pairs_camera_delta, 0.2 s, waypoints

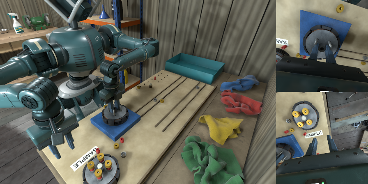R -226 177 462, 0 83 56, -65 42 -63, 34. L -112 80 721, 1 82 57, 65 -44 62, 23. Base. Camera 567, -1 -83 -56

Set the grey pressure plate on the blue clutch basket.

R: position x=+0 y=+0 z=+0 rotation rx=-0.4 ry=-0.2 rz=+0.3 | L: position x=+2 y=+0 z=+1 rotation rx=+0.2 ry=+0.1 rz=+0.0 grip=+10 | base forward=+0 left=+0 turn_left=+0.0
